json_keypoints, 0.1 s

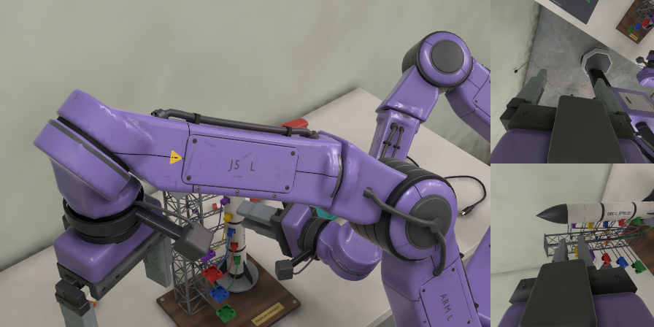R 505 53 269, 98 -2 -18, -18 -18 -97, 22. L 368 470 562, 0 0 -100, 0 -100 0, 94. Camera 11 765 1132, 44 -62 -65, -82 -57 -1
{"right": {"points": [387.5, 54.6, 291.2, 509.2, 56.5, 289.4, 501.7, 49.0, 249.3]}, "left": {"points": [367.8, 470.2, 682.1, 367.8, 413.3, 562.0, 367.9, 527.3, 562.1]}}

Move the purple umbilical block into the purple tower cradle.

{"right": {"points": [401.1, 68.3, 268.5, 521.8, 56.1, 279.6, 518.1, 52.7, 238.3]}, "left": {"points": [367.6, 470.1, 682.1, 367.6, 413.2, 562.1, 367.7, 527.2, 562.2]}}
